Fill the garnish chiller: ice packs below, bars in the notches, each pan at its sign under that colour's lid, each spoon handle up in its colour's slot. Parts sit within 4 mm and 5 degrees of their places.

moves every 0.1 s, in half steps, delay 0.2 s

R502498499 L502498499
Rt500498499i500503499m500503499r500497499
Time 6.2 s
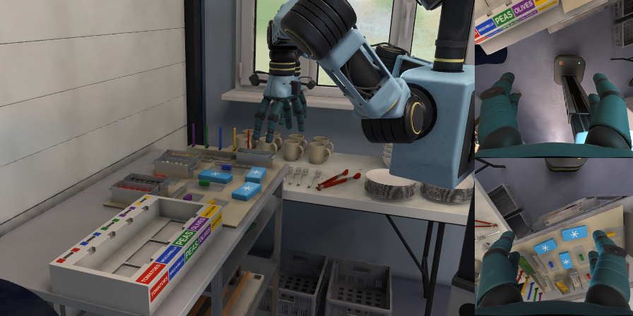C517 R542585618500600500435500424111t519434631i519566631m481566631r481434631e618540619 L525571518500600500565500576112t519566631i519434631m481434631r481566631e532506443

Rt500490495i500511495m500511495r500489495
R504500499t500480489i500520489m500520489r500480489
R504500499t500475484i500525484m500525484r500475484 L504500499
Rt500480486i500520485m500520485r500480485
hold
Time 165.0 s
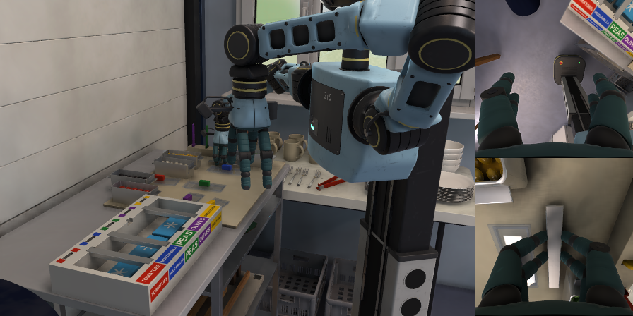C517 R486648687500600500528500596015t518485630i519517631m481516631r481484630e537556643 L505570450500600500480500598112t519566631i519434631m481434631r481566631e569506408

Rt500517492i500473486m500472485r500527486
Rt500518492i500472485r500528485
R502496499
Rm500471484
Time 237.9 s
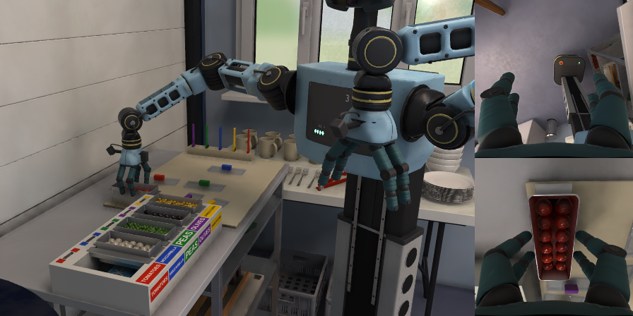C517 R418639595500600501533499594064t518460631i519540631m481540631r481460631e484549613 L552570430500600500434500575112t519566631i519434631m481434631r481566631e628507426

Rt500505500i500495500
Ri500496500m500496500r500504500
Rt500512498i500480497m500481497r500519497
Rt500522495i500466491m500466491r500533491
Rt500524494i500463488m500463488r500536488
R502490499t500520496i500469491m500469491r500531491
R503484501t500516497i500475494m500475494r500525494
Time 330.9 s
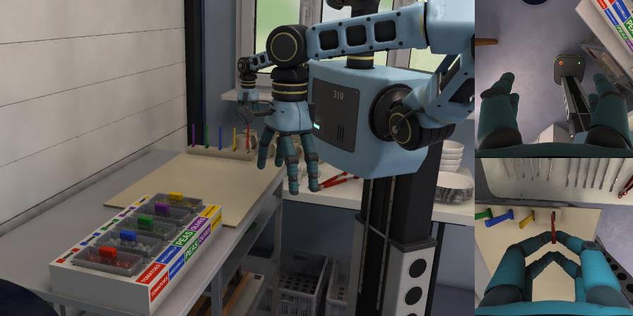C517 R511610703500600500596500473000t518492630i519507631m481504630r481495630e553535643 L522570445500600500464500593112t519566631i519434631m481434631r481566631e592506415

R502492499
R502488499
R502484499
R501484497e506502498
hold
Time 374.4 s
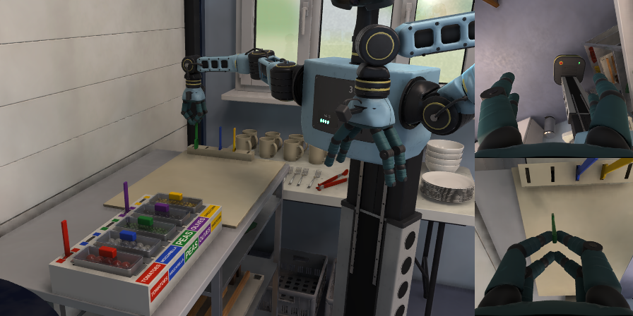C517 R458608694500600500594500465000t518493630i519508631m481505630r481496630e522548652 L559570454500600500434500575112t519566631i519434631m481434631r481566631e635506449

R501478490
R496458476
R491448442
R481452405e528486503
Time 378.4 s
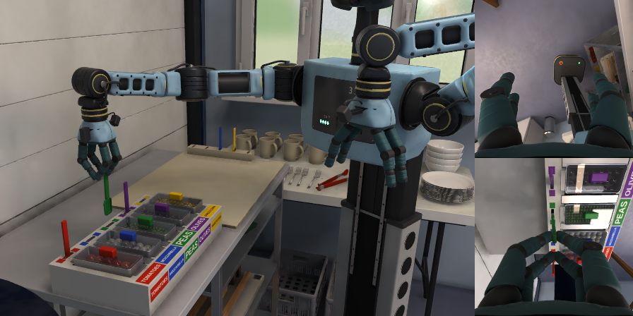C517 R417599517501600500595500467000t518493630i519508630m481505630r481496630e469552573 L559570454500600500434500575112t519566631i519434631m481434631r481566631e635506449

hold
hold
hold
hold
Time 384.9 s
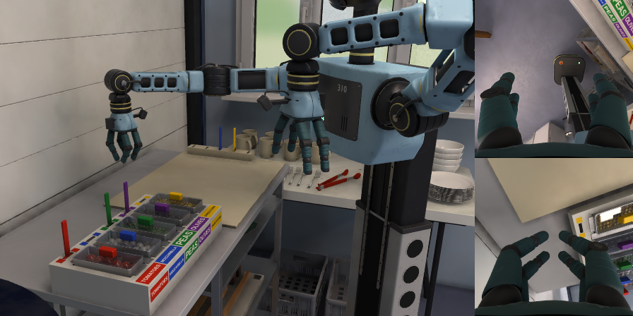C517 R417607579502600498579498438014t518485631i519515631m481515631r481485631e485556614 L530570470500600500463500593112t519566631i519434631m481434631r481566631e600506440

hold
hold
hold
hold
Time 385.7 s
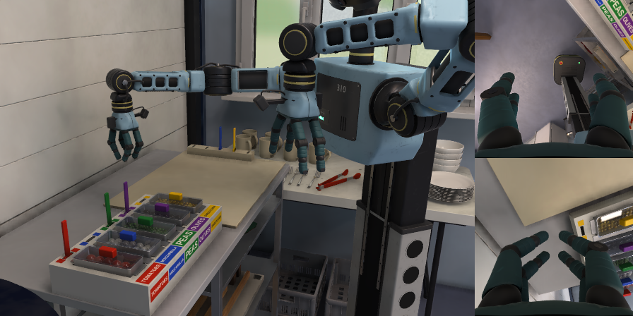C517 R417607580502600499578498438014t518485631i519515631m481515631r481485631e485556615 L529570470500600500464500593112t519566631i519434631m481434631r481566631e599506440

R527482542
R548480576501494502500
R565488603501492502500
R577494622501492502500
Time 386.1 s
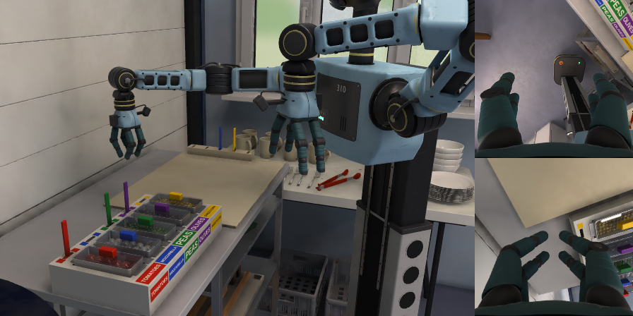C517 R419605583502600499579498438015t518484631i519516631m481515631r481485631e486556618 L529571470500600500464500593112t519566631i519434631m481434631r481566631e599506440

R583498630500490500500
R584500632500490500500
R584502632502490499500
R584502632502490499500
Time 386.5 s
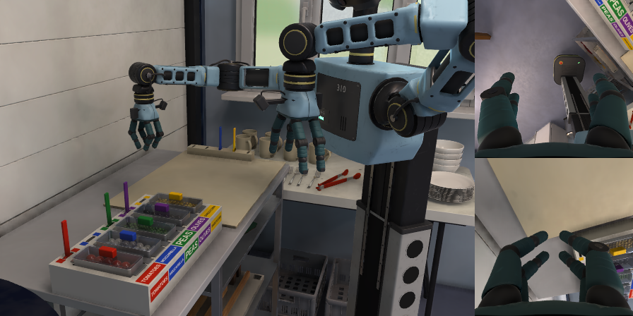C517 R430604602500600499582500442015t518484631i519516631m481516631r481484631e495557638 L529570470500600500464500593112t519566631i519434631m481434631r481566631e599506440

R585502633502490499500
R585502633500490500500
R585502633500490500500
R585502633502490499500
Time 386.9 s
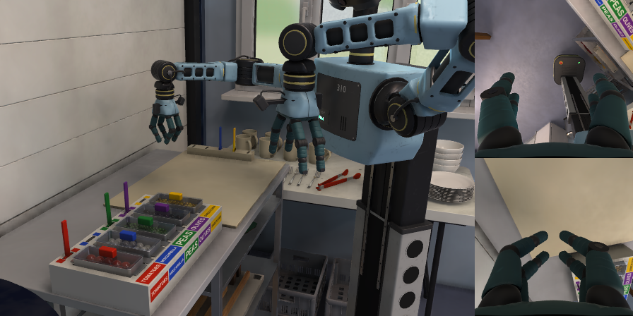C517 R443605623499600500585500447016t518484631i519516631m481516631r481484631e510555655 L529570470500600500464500593112t519566631i519434631m481434631r481566631e599506440

R585502633502490499500
R584502632501490497500
R584500632499490498500e600478528
R584500632502490499500
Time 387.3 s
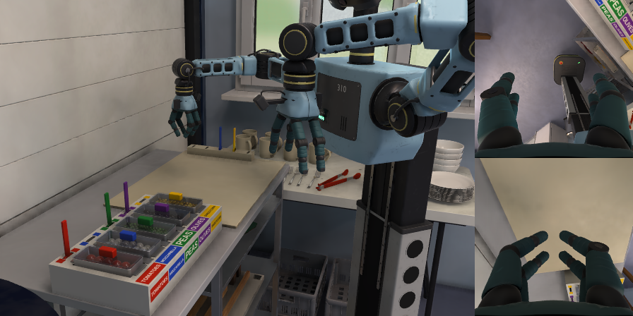C517 R456606644499600500587501452016t518484631i519516631m481516631r481484631e528550665 L529570470500600500464500593112t519566631i519434631m481434631r481566631e599506440

R583502630500490500500
R584504629502490499500
R584502632502490499500
R584502632502490499500
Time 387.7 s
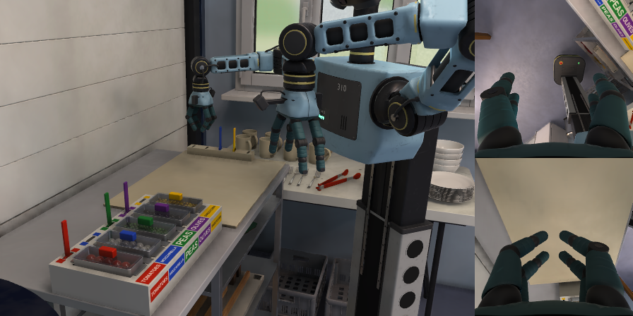C517 R469606665500600499590500457016t518484631i519516631m481516631r481484631e544546669 L529570470500600500464500593112t519566631i519434631m481434631r481566631e599506440

R584502632502490499500
R581506628500490500500e548498497
R581510624500492500500e541506497
R573516612503492501500
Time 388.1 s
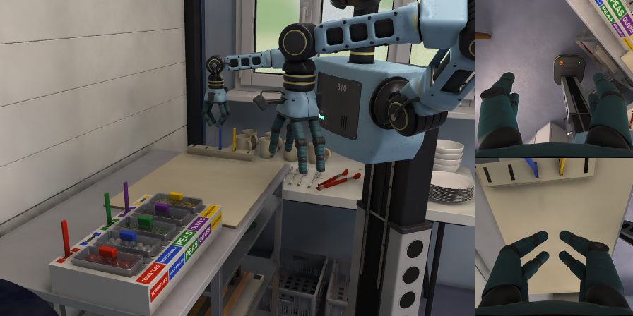C517 R481607686500600499592500462016t518484631i519516631m481516631r481484631e555543670 L529570470500600500464500593112t519566631i519434631m481434631r481566631e599506440

R562520595503494501500
R548526569502494499500
R532528546
R518522524
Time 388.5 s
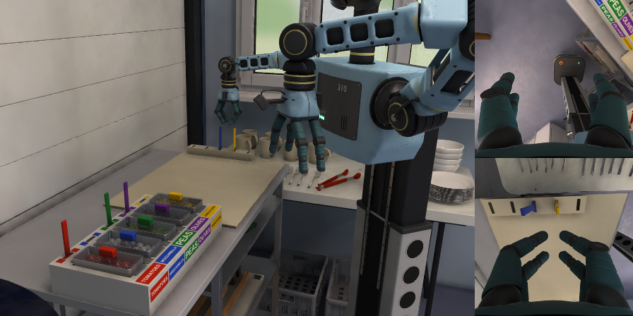C517 R492610704500600499594500466016t518484631i519516631m481516631r481484631e560544669 L529570470500600500464500593112t519566631i519434631m481434631r481566631e599506440

hold
hold
hold
hold
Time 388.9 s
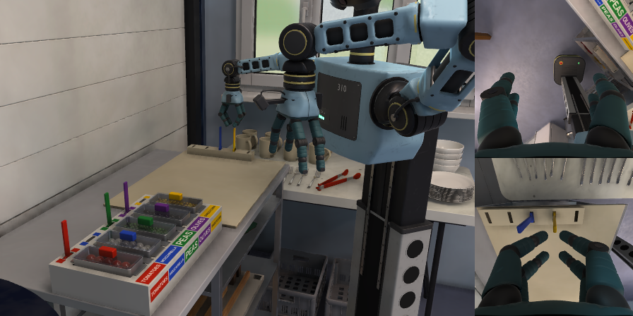C517 R495613708500600499594500467016t518484631i519516631m481516631r481484631e560545669 L529570470500600500464500593112t519566631i519434631m481434631r481566631e599506440

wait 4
R501498497
hold
hold
hold
R503500498
R506500498501498502500
R506502498
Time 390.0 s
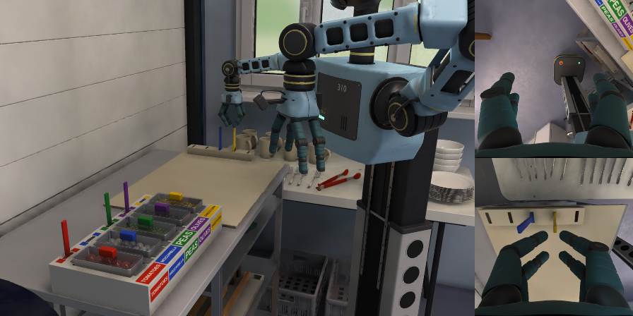C517 R495614708500600500594500467016t518484631i519516631m481516631r481484631e560545669 L529570470500600500464500593112t519566631i519434631m481434631r481566631e599506440

R506504498
R503516498
R503528498
R502536499
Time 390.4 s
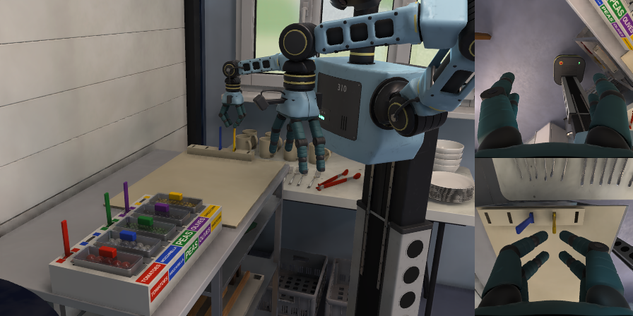C517 R495614708500600500595500468016t518484631i519516631m481516631r481484631e560545669 L529570470500600500464500593112t519566631i519434631m481434631r481566631e599506440

R502538499
R502528499500500500500
R503518498
hold
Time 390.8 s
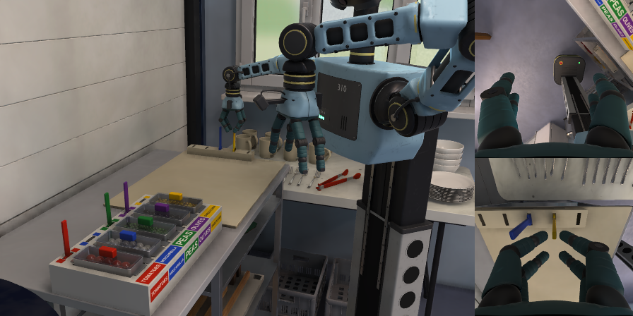C517 R495620708500600500595500468016t518484631i519516631m481516631r481484631e559546670 L529570470500600500464500593112t519566631i519434631m481434631r481566631e599506440

hold
hold
Rt500504500i500495500m500496500r500504500
hold
Rm500496500
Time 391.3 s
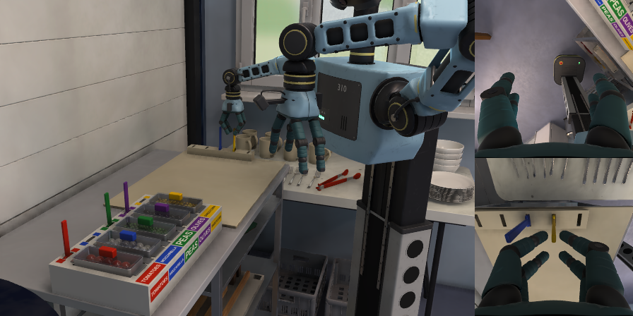C517 R496622708500600500595500468016t518484631i519516631m481516631r481484631e559546670 L529570470500600500464500593112t519566631i519434631m481434631r481566631e599506440

Rt500504500i500495500m500496500r500504500
Rt500504500i500495500m500496500r500504500
Ri500495500m500496500
Rt500499500i500499500m500496500r500504500
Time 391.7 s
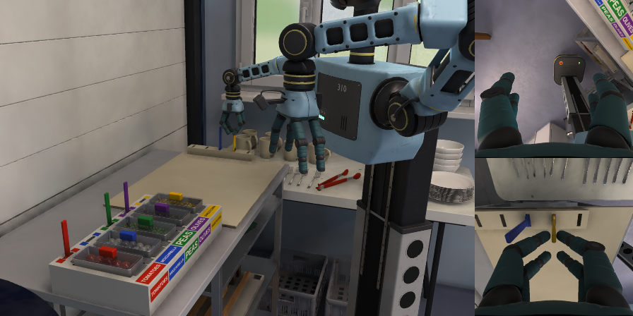C517 R496622708500600500595500468006t518488631i519511631m481512631r481488631e559546670 L529570470500600500464500593112t519566631i519434631m481434631r481566631e599506440

Ri500500499m500496500r500504500
Rm500496500
Rt500501500i500497499m500499500r500500499
Rt500513494i500479490m500482490r500517490
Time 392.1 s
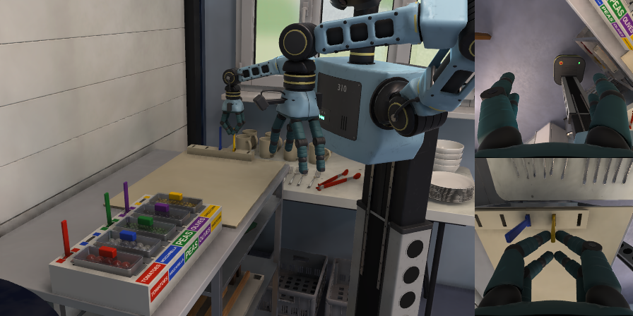C517 R496622708500600500595500468005t518488631i519510631m481507631r481493631e559546670 L529570470500600500464500593112t519566631i519434631m481434631r481566631e599506440

Rt500524486i500464475m500467475r500533476
R502494499t500531479i500458463m500459463r500541464
R502478499m500461464r500539465
R502458499t500529481e509498499
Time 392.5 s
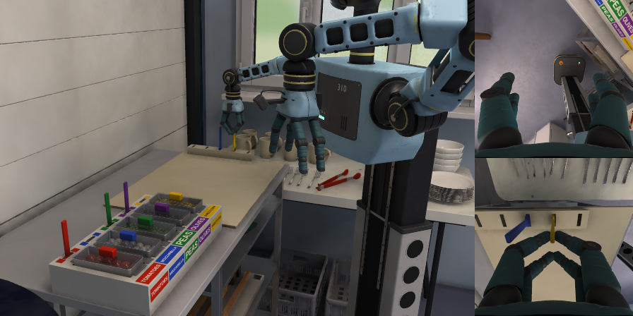C517 R496622708500600500595500468000t518491630i519506630m481504630r481495629e559546670 L529570470500600500464500593112t519566631i519434631m481434631r481566631e599506440

R502444499
R503442498
R503456498
hold
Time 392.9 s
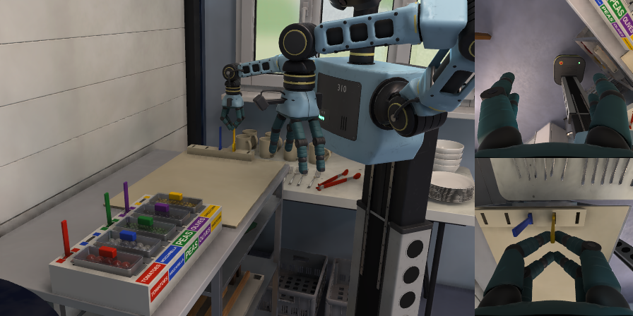C517 R495616708500600500595500468000t518491630i519506630m481504630r481495629e560546670 L529570470500600500464500593112t519566631i519434631m481434631r481566631e599506440

hold
hold
R502498499
hold
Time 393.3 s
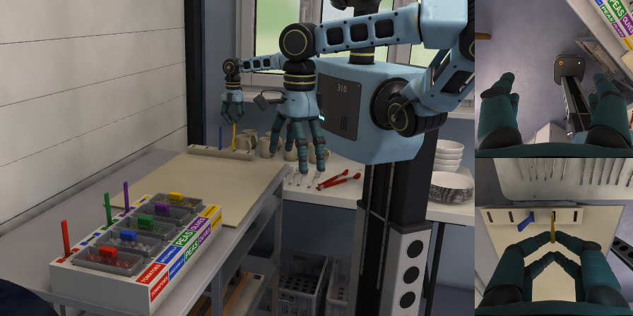C517 R495612708500600500595500468000t518491630i519506630m481504630r481495629e561545669 L529570470500600500464500593112t519566631i519434631m481434631r481566631e599506440

R501496494
R495488482
R486478461
R472474428
R458476399
R449482378e491498501
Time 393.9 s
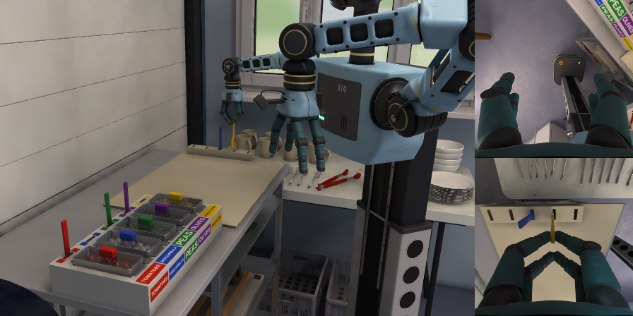C517 R495611706500600500595500468000t518491630i519506630m481504630r481495629e561544669 L529570470500600500464500593112t519566631i519434631m481434631r481566631e599506440

R445486369
R443486365
R445488364
R444488362
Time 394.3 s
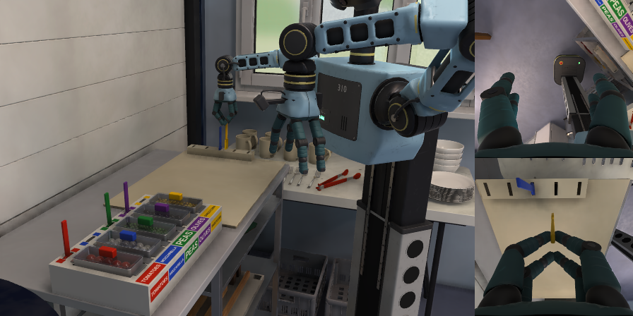C517 R487607689500600500595500468000t518491630i519506630m481504630r481495629e561543669 L529570470500600500464500593112t519566631i519434631m481434631r481566631e599506440

R445488361
R445488361
R444488362
R445490364
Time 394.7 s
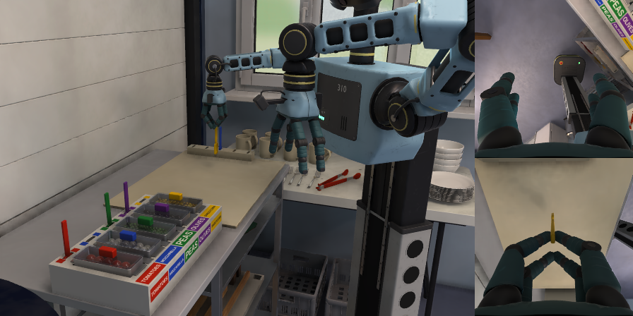C517 R478606668500600500595500468000t518491629i519506630m481504630r481495629e554543670 L529570470500600500464500593112t519566631i519434631m481434631r481566631e599506440

R445490364
R445490364
R445488364
R446488363
